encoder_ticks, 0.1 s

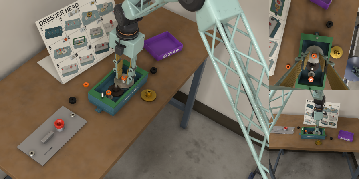R joints 23 51 88 0 42 -114, 836 -347 70, 0 0 -100, -100 -1 0, 44. Torso joints 148. Camera 202 599 1249, 35 -57 -74, -81 -58 7
2312,2628,3044,2045,2522,752,44,148

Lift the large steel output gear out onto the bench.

2312,2629,3048,2045,2514,753,44,148
